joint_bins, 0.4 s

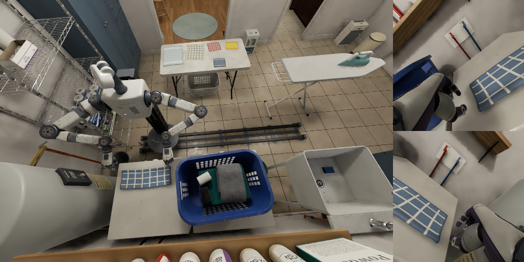R joints 94 52 -119 134 11 -75 104, 510 -174 963, 37 0 -93, 93 1 37, 13, tips 15 27 124, 15 67 125, 7 44 74, -10 40 66, -21 39 59. L joints 52 70 -73 134 10 -65 80, 507 251 963, 37 1 -93, -93 -1 -37, 13, tips 15 -27 124, 15 -66 125, 6 -43 74, -10 -40 66, -21 -39 60. Torso joints 718. Base. Camera 717 501 2010, -40 -1 -92, 7 100 -4

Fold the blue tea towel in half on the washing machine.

162 142 137 119 201 151 86 34 128 128 128 128 128 128 128 128 128 128 128 128 128 128 128 167 136 134 116 207 125 88 33 128 128 128 128 128 128 128 128 128 128 128 128 128 128 128 130 128 128 128
